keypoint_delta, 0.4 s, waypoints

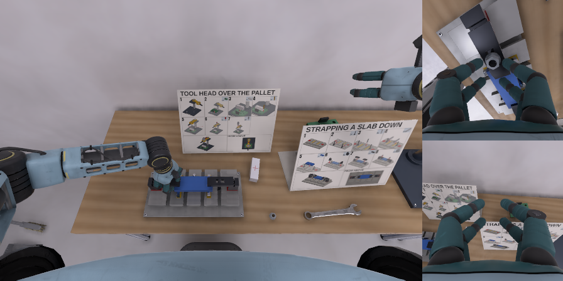R 389 320 376, -7 64 76, 100 0 9, 24, tips 19 -20 131, 19 20 131, -19 20 131, -19 -20 131. L -153 674 248, -2 100 -2, 44 3 90, 29, tips 19 23 131, 19 -23 131, -19 -19 130, -19 20 130. Base. Head 0 57. Camera 1589, 0 84 54, 100 0 0

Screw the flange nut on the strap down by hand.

R500500500505500501496500500i500500500m500500500r500499500 L500500511480500498526500497t500500500i500500499m500498501r500503501 B500500500
